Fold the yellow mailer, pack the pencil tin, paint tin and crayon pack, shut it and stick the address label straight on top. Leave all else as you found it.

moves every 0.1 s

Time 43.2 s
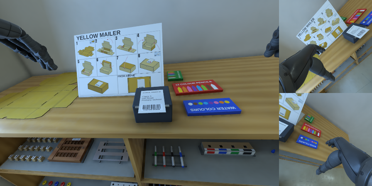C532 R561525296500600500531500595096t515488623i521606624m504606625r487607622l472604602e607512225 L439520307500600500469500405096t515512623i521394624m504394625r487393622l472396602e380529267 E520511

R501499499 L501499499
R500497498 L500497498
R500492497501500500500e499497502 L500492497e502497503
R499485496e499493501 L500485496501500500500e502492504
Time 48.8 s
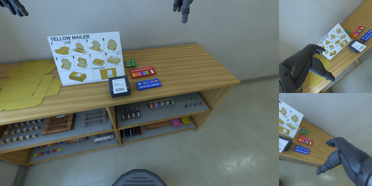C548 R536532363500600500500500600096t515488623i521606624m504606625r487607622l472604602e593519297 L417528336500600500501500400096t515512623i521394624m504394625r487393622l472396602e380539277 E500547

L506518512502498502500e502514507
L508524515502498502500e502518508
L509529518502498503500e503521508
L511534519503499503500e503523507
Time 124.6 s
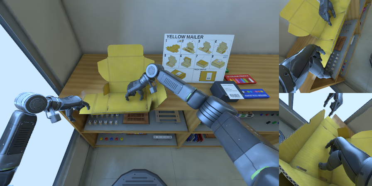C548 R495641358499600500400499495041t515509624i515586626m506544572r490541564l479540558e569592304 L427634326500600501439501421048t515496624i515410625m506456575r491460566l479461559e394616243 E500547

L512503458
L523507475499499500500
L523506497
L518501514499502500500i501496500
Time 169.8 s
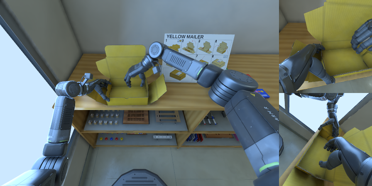C548 R497618365499600500400499498049t515515624i521578625m504579625r488580622l473582609e573569311 L458629362564577505514495401096t515516620i524389620m502381618r488388619l472392600e424626264 E500547

R547472499500500505500i500501500 Lt500501499i497498499
R552478499500500506500 Lt500501500m502504502
R554484499499500508500
R555490498499500509500e539505482 Lt500501500
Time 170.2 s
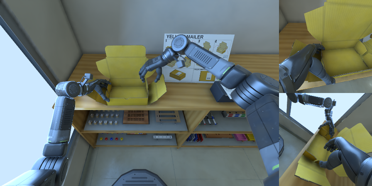C548 R519609364489599500401489498050t515515624i521579625m504579625r488580622l473582609e589568306 L458629362564577506514496401096t515518619i524389620m502381618r488390620l472393600e424626264 E500547

R556496498499499510500e536507480
R557499497499500512500e533510479 Li497498499
R558501497499500512500e529512479
R557503498500500512500e524511481 Lt500501500
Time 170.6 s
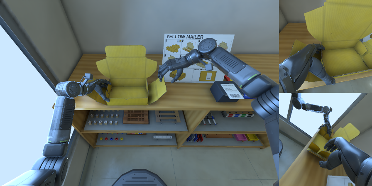C548 R541608364473596499404473498050t515515624i521579625m504579625r488580622l473582609e603572298 L458629362564577506514496401096t515518619i524389620m502381618r488390620l472393600e423626264 E500547

R552508498500500511500e517510485
R544517498500500509500
R531532498499500505500
R518537499
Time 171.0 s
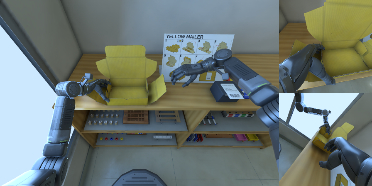C548 R556615363463593499407463498050t515515624i521579625m504579625r488580622l473582609e608577293 L457629362564577506514496401096t515520619i524389620m502381618r488390620l472393600e423626264 E500547

R507524499
hold
R499500499
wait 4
R498498500
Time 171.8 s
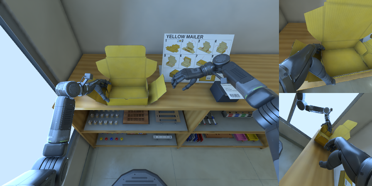C548 R558621363463593499407463498050t515515624i521579625m504579625r488580622l473582609e606579293 L458629362564577506514496401096t515520619i524388620m502381618r488390620l472393600e423626264 E500547

hold
hold
hold
R494503502498503506500
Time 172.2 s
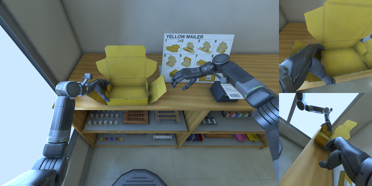C548 R557621363463593499407463498050t515515624i521579625m504579625r488580622l473582609e606579293 L458629362564577506514496401096t515520619i524388620m502381618r488390620l472393600e423626264 E500547

R487508505496507512500
R484511506495509515500
R483509506496509514500
R482504505497506508500
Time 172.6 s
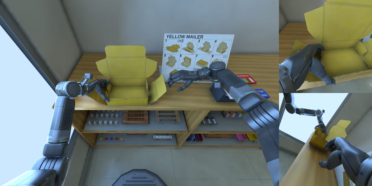C548 R551625366447585498416447510050t515515624i521579625m504579625r488580622l473582609e602586293 L458629362564577506514496401096t515520619i524388620m502381618r488390620l472393600e423626264 E500547

R480498504
R478490502501499494500e500490505
R477484501502497488500
R477481501503496484500
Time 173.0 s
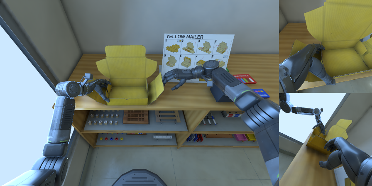C548 R543622367451587498413452511050t515515624i521579625m504579625r488580622l473582609e601583294 L458629362564577506514496401096t515520619i524388620m502381618r488390620l472393600e423626264 E500547

R476481500502495484500
R476481500502495484500
R476481500503495485500
R476482500503495485500
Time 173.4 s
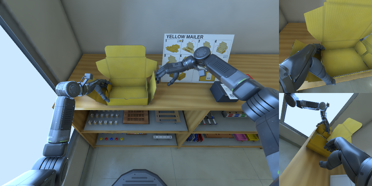C548 R535616368471596498404471503050t515515624i521579625m504579625r488580622l473582609e599575300 L458629362564577506514496401096t515520619i524388620m502381618r488390620l472393600e423626264 E500547

R477483500503495486500
R485488500502497490500
hold
R500499499
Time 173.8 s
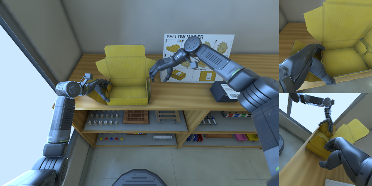C548 R529611368485599500401485499050t515515624i521579625m504579625r488580622l473582609e595570303 L458629362564577506514496401096t515520619i524388620m502381618r488390620l472393600e424626264 E500547

Rm501500501
hold
R493499499
R481501499
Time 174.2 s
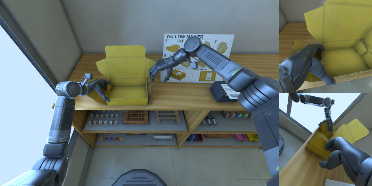C548 R528611368485599500401485499049t515515624i521579625m505579626r488580622l473582609e594570304 L458629362564577506514496401096t515520619i524388620m502381618r488390620l472393600e423626264 E500547

R471502498m499501499e486500507
R468503498e483499509
R472504498500500504500
R479509499500500510500
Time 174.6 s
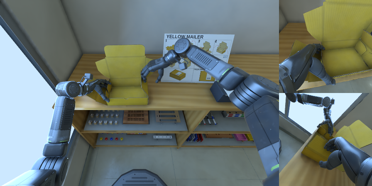C548 R518613368485599500401485499049t515515624i521579625m504578625r488580622l473582609e588571306 L458629362564577506514496401096t515520619i524388620m502381618r488390620l472393600e424626264 E500547

R487514499500500515500
R492517499499500519500
R494517499500500520500
R495516499500500520500i500503501
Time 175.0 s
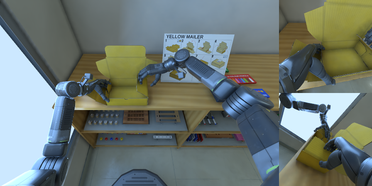C548 R512619368461592499408461499049t515515624i521577625m504579625r488580622l473582609e587581303 L458629362564577506514496401096t515520619i524388620m502381618r488390620l472393600e423626264 E500547

R495516499500500516500i500504501m500501501
R495515499500500507500m500500501
R495515499500500498500i500503500
R495515499500500491500i500500499
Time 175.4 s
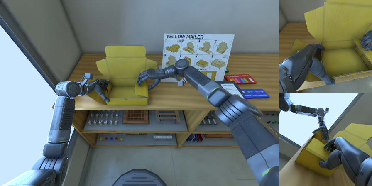C548 R509624368450586499414450499051t515514624i521581626m504580626r488580622l473582609e584588302 L458629362564577506514496401096t515520619i524388620m502381618r488390620l472393600e424626264 E500547

R497518499i500499500
R500520499500500501500m501499500e494506499
R502519498500500506500i500499500
hold
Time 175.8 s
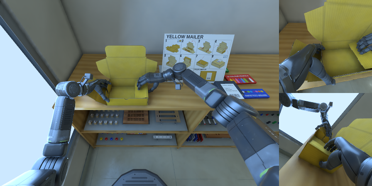C548 R509632368451587499413451499051t515513625i521580626m504580626r488580622l473582609e582590302 L458629362564577506514496401096t515520619i524388620m502381618r488390620l472393600e424626264 E500547

R500503499
hold
Ri500499500m500499499
R499501498500500499500t500508499i500496500m500497499r500497500l500497500
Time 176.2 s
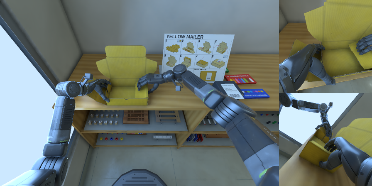C548 R509632368450587499413450499051t515513625i521580625m505580625r488580622l473582609e581590302 L458629362564577506514496401096t515520619i524388620m502381618r488390620l472393600e424626264 E500547

R499502496500498494500r500494500l500494500
R499504494501496489500
R498505493501495486500t501507500i500496500m500497500r500496500
R498505492501495485500i500495499m500497500r500499500l500498500
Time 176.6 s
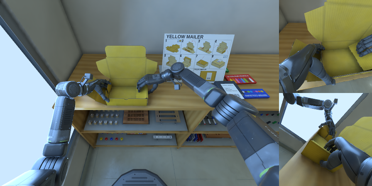C548 R509634366461592498408461495045t514518624i521578625m504577625r488575622l472576609e581588303 L458629362564577506514496401096t515520619i524388620m502381618r488390620l472393600e424626264 E500547

R498506491501495485500t502505500i500495499m500497500r500499500l500498500
R499506492501496486500 L501500499
R500504494501497488500t501505499i500496500m500497500r500499500l500497500
R501501497501499491500i500496500
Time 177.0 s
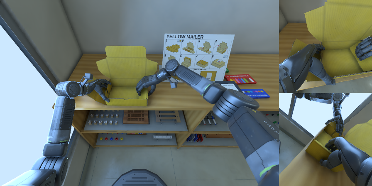C548 R510636364477597498403477490039t515521624i521575625m504575625r488574622l472574609e581584305 L458629362564577505514496401096t515520619i524388620m502381618r488390620l472393600e424626264 E500547

R503501498500500493500t500505499i500495500
R504500499500500494500t500506499i500495500m500498500r500499500l500498500
R503500499501499494500t500507499i500495500m500498500
R503500499501500495500t500507499i500494499m500497500r500499500l500498500
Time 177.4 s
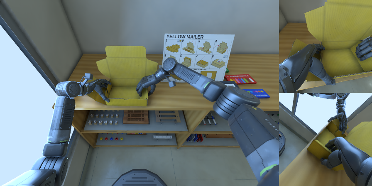C548 R511637363488599498401488489030t515527623i520572625m504572625r488573622l472571609e580581306 L458629361564577505514495401096t515520619i524388620m502380618r488390620l472393600e424626264 E500547

R503500499501500496500t501507499i500493499m500497500r500498500l500498500
R504500499500500497500t501508499i500492499m500496500l500497500
R503500499500500498500t501508498i500492498m500496499r500498500
R503500499t501509498i500491498m500496499r500498500l500497500
